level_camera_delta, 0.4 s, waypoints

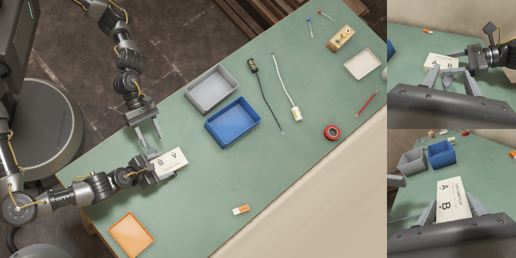R 148 1635 562, 75 48 46, 52 0 -85, 70. L 100 1571 630, 46 44 -77, -86 0 -52, 54. Camera 1680, 14 91 39, 99 -15 0

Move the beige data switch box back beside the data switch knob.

R501491496501500500490 L500500500500500500500
